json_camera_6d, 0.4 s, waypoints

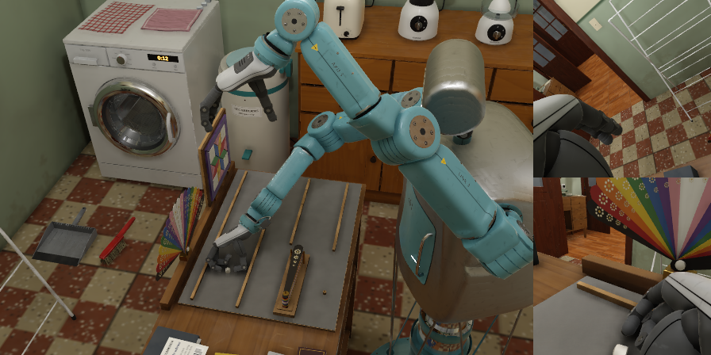R -112 264 1599, -3 100 -1, -100 -3 1, 20, tips 16 20 107, 17 67 108, 6 44 74. L -48 -108 1065, 4 77 63, 99 -11 7, 96, tips 15 12 123, 21 -106 124, 4 -106 125. Base. Camera 1225, -4 -77 -63
{"right": {"position": [-0.112, 0.264, 1.599], "rotation": [-0.014, -0.007, -1.000, -0.999, -0.031, 0.014], "gripper": 0.020, "thumb": [0.016, 0.020, 0.107], "index": [0.017, 0.067, 0.108], "middle": [0.006, 0.044, 0.074]}, "left": {"position": [-0.048, -0.108, 1.065], "rotation": [-0.124, -0.625, 0.771, 0.992, -0.106, 0.073], "gripper": 0.096, "thumb": [0.015, 0.012, 0.123], "index": [0.021, -0.106, 0.124], "middle": [0.004, -0.106, 0.125]}, "base": [0.000, 0.000, 0.000]}

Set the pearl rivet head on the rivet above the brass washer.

{"right": {"position": [-0.113, 0.253, 1.596], "rotation": [0.014, 0.422, -0.907, -0.999, -0.028, -0.029], "gripper": 0.014, "thumb": [0.018, 0.027, 0.106], "index": [0.017, 0.067, 0.107], "middle": [0.006, 0.044, 0.074]}, "left": {"position": [-0.048, -0.108, 1.065], "rotation": [-0.125, -0.626, 0.770, 0.991, -0.111, 0.070], "gripper": 0.096, "thumb": [0.015, 0.012, 0.123], "index": [0.021, -0.106, 0.124], "middle": [0.004, -0.106, 0.125]}, "base": [0.000, 0.000, 0.000]}
